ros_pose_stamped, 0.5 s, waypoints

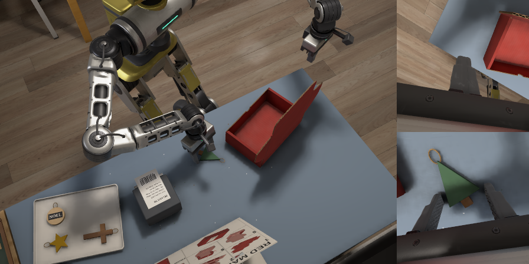R 405 -191 14, 20 -1 -98, -5 -100 0, 66. L 521 230 213, -1 0 -100, -2 -100 0, 0. Base. Camera 792 -608 1235, -33 34 -88, 76 65 -4
right_pose: {position: {x: 0.4054, y: -0.1913, z: 0.0142}, orientation: {x: 0.994, y: -0.026, z: 0.102, w: 0.001}}
right_gripper: {position: 0.0660}
left_pose: {position: {x: 0.5207, y: 0.2298, z: 0.2133}, orientation: {x: -1.000, y: 0.012, z: 0.003, w: 0.001}}
left_gripper: {position: 0.0000}
base: {forward: 0.0000, left: 0.0000, turn_left: 0.000}

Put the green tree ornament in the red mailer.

right_pose: {position: {x: 0.4054, y: -0.1911, z: 0.0145}, orientation: {x: 0.994, y: -0.030, z: 0.102, w: 0.002}}
right_gripper: {position: 0.0269}
left_pose: {position: {x: 0.5207, y: 0.2298, z: 0.2132}, orientation: {x: -1.000, y: 0.012, z: 0.003, w: 0.001}}
left_gripper: {position: 0.0001}
base: {forward: 0.0000, left: 0.0001, turn_left: 0.000}
